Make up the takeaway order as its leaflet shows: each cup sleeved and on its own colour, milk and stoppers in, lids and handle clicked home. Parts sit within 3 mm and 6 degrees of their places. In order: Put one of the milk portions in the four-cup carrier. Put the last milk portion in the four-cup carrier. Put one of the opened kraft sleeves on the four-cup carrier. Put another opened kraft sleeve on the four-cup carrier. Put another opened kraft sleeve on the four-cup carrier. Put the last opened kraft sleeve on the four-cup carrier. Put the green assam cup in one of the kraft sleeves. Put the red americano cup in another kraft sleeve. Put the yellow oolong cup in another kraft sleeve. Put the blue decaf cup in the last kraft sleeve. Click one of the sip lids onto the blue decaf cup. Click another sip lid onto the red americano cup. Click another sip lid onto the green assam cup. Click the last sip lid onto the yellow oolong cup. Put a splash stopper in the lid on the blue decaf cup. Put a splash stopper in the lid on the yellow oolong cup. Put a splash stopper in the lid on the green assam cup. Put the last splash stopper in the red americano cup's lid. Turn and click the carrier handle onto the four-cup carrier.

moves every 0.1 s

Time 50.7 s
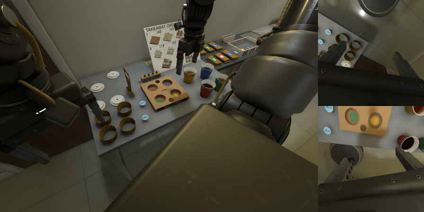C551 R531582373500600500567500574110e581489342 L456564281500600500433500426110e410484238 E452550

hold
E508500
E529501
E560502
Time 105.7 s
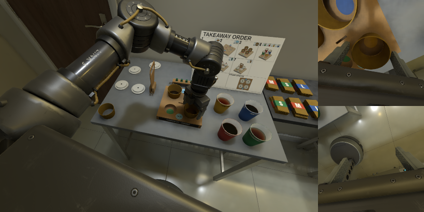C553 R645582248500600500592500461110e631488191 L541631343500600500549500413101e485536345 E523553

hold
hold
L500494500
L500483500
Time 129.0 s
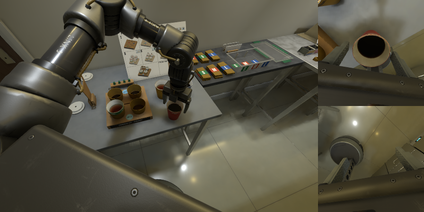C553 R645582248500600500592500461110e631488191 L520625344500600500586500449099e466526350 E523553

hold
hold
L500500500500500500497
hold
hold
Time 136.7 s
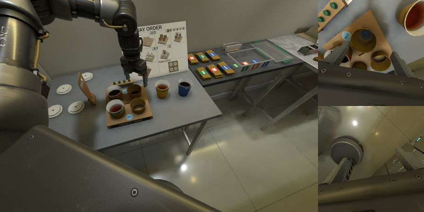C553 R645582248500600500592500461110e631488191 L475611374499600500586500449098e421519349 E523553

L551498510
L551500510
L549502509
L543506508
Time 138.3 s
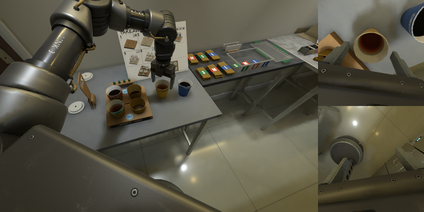C553 R645582248500600500592500461110e631488191 L505622379499600500586500449098e455528353 E523553

L500511500
L500506500
hold
hold
hold
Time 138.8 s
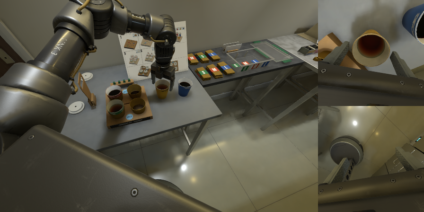C553 R645582248500600500592500461110e631488191 L505624379500600500586500449098e455530353 E523553

L500500500500500500497
hold
hold
hold
L500500500500500500497
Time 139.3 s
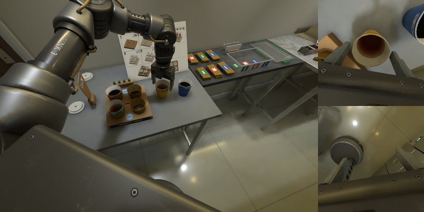C553 R645582248500600500592500461110e631488191 L505624379500600500586500449092e455530353 E523553

hold
L500500500500500500497
hold
L499500500500500500497
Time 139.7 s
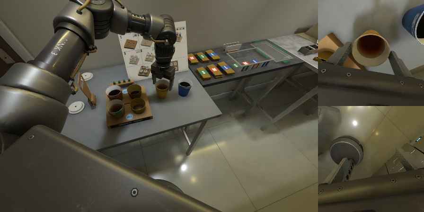C553 R645582248500600500592500461110e631488191 L505624379499600500586500449086e455530353 E523553

hold
L500500500500500500497
hold
L500500500500500500497
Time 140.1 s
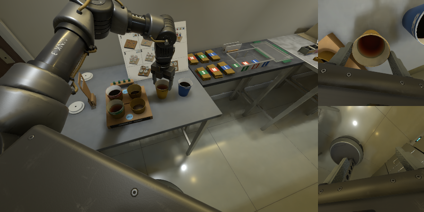C553 R645582248500600500592500461110e631488191 L505624379499600500586500449080e455530353 E523553

hold
L500500500500500499497
hold
L500500500500500500500
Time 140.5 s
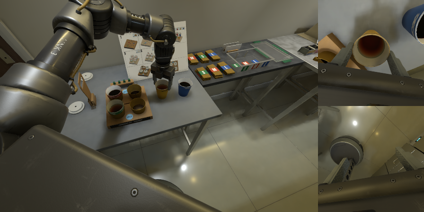C553 R645582248500600500592500461110e631488191 L505624379500600500586500449078e455530354 E523553

L500500500500500500497
hold
hold
L499496499500500500497
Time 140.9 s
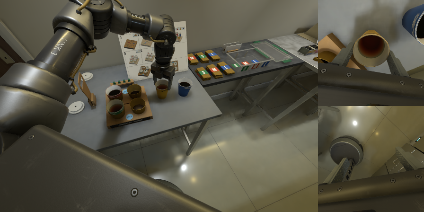C553 R645582248500600500592500461110e631488191 L505624379500600500586500449076e455530354 E523553

L499491499
L497483497e496485497
L495476495
L490470490
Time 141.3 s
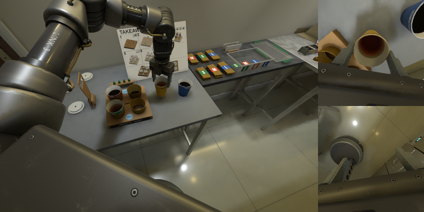C553 R645582248500600500592500461110e631488191 L503617378500600500586500449076e452525352 E523553

L484467484
L479467480
L476467477
L473470474
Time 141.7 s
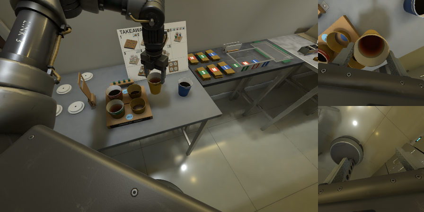C553 R645582248500600500592500461110e631488191 L495603369500600500586500449076e441516350 E523553

L470475471
L468482470e463484489
L469487470e467483487
L472493473e472485487
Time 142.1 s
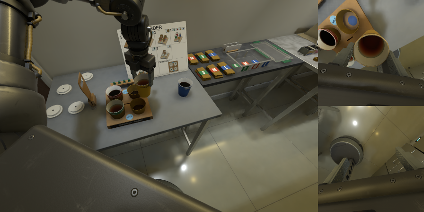C553 R645582248500600500592500461110e631488191 L482596357500600500586500449076e425509345 E523553

L476498476e476492490
L482501482
L487503488
L493503493
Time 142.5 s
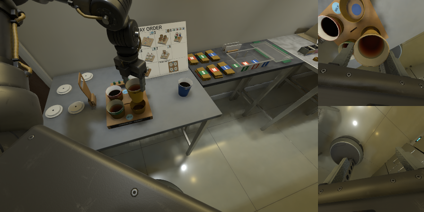C553 R645582248500600500592500461110e631488191 L474597350500600500586500449076e417507342 E523553

L497501496
hold
hold
L500499500
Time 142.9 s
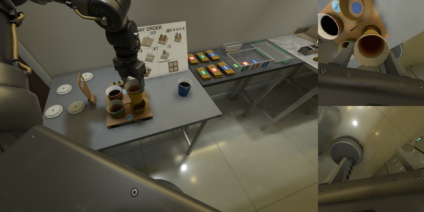C553 R645582248500600500592500461110e631488191 L474597349500600500586500449076e416508342 E523553

L500512500
L500535500
L499548500
L499547500e508527513
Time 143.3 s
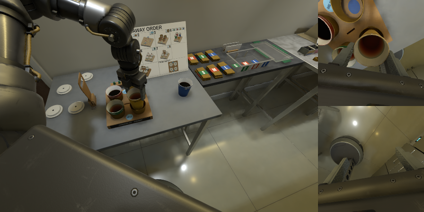C553 R645582248500600500592500461110e631488191 L474612349500600500586500449076e418516347 E523553

L500537500
L500526499
L500516499
L500510500
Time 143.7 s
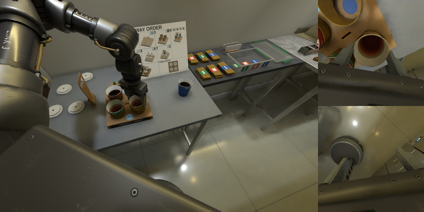C553 R645582248500600500592500461110e631488191 L474623349500600500586500449076e420523350 E523553

L500506500
hold
hold
L499500500500500500523
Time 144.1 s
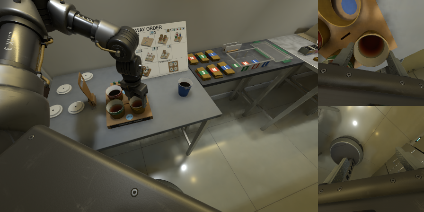C553 R645582248500600500592500461110e631488191 L474624349500600500586500449076e421524350 E523553

hold
hold
hold
L500498500
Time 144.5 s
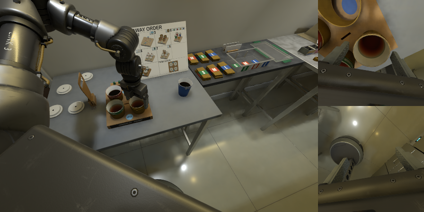C553 R645582248500600500592500461110e631488191 L474624349500600500586500449099e420524350 E523553

L501490500
L504480502
L515475508
L526476514
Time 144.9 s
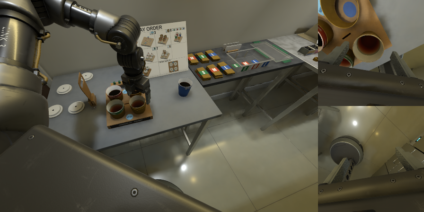C553 R645582248500600500592500461110e632488191 L478615352500600500586500449099e422520349 E523553

L536483519
L541492523e540494504
L544497524e545496503
L543497524
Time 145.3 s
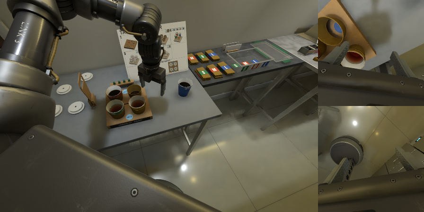C553 R645582248500600500592500461110e631488191 L495612361500600499586500449099e438517350 E523553

L543497524
L543497524
L544498524
L543499524
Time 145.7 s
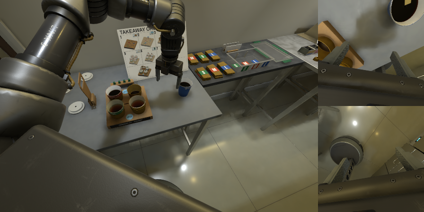C553 R645582248500600500592500461110e631488191 L514611371500600499586500449099e458519350 E523553

L543501525
L542502524
L538505522
L534509519
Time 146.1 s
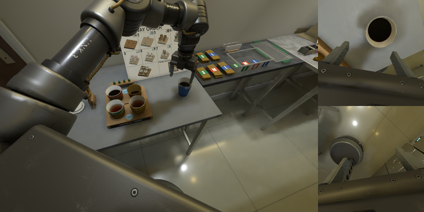C553 R645582248500600500592500461110e631488191 L531612381500600499586500449099e480525345 E523553

L525510514
L516508510
L507505506
hold
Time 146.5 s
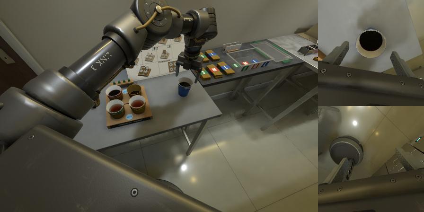C553 R645582248500600500592500461110e631488191 L537615384500600500586500449099e493532340 E523553

hold
hold
L500507500
L501515500
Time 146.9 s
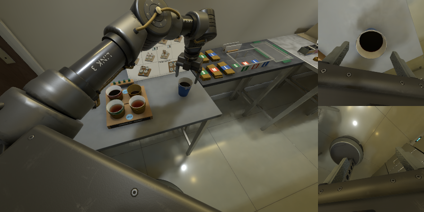C553 R645582248500600500592500461110e631488191 L537617384500600500586500449099e493533340 E523553

L500519500
L500518500
L500513500
L500508500
